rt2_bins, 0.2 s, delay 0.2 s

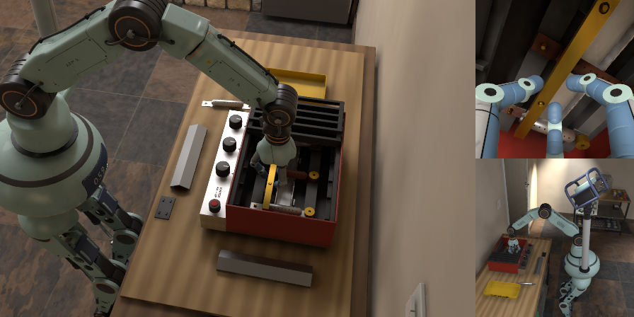R 573 21 932, 0 0 -100, 100 0 0, 31, tips 0 -23 147, 20 12 147, -21 12 147. Base. Camera 634 -758 1954, -12 62 -77, 98 20 0

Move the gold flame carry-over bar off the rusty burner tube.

0 128 128 128 128 128 128 203 128 130 128 126 127 128 130 127 128 128 128 128
